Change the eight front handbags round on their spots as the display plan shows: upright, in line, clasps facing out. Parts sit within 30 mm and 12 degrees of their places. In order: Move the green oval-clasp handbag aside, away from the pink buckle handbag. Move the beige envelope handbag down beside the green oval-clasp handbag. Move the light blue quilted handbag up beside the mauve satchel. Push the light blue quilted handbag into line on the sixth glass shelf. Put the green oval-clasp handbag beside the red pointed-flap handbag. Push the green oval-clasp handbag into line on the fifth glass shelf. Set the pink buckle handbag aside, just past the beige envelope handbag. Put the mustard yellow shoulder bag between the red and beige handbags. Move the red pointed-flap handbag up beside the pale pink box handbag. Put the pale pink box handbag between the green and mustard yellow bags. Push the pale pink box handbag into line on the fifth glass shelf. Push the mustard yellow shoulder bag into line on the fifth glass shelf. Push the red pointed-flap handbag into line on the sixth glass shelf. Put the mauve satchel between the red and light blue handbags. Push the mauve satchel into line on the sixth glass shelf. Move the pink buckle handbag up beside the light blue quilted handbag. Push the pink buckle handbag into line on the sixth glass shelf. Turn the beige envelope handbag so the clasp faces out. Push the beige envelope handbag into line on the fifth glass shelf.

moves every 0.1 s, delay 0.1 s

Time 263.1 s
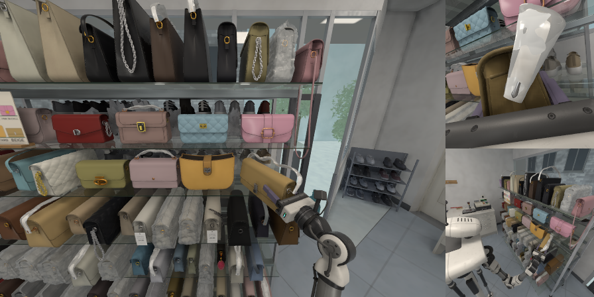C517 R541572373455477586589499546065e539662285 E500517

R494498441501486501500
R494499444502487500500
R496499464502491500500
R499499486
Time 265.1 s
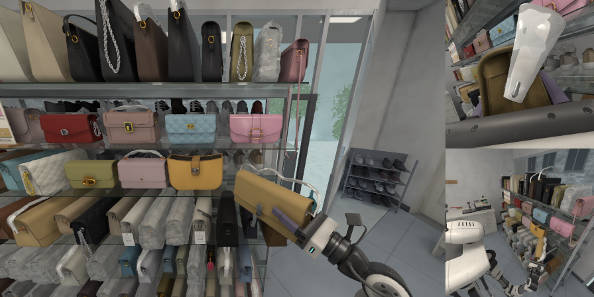C517 R539572349438477575577499564065e541665277 E500517

hold
R504499506501492501500
R508500513501484501500
R511500517501481501500
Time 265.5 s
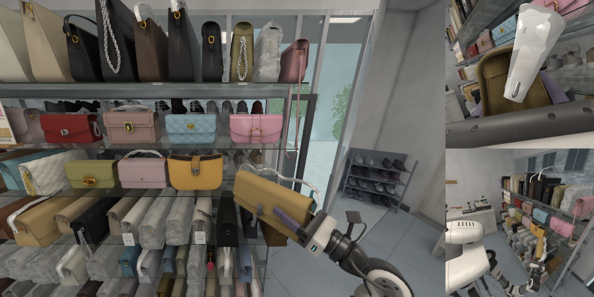C517 R541572352430477567569499572065e544662280 E500517

R511499517500482500500
R510498521500483500500
R510498527501484501500
R508499535501487502500
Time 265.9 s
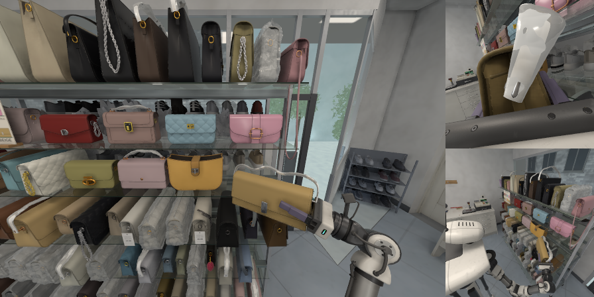C517 R545572359416478549551499586065e550654286 E500517

R506499541500491501500
R503499544500495501500
R501498545
R500499546
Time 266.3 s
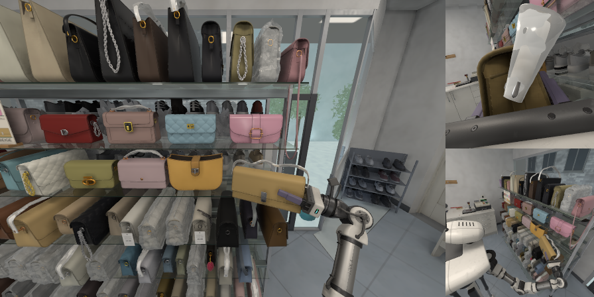C517 R547572378410477538539499592065e554640299 E500517

R498499546
R493500542
R488503535500501500500
R489509523499501498500
